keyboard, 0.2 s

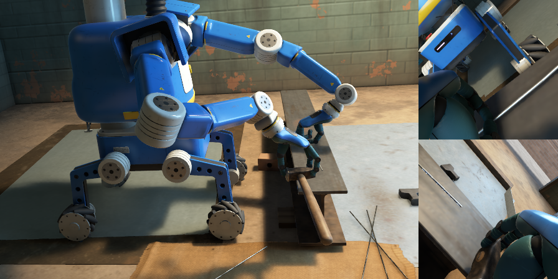R 206 530 1182, 1 100 -5, 100 -1 -2, 58, tips 15 12 125, 25 80 125, 0 91 126. L 301 579 1502, -14 99 0, 99 14 3, 0, tips 18 -39 105, 19 -52 108, 6 -45 63. Base. Camera 784, -3 33 94, 100 8 0

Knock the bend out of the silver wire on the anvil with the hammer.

R> a23 f1 s29 k1 e2 x15 L> a1 f5 s3
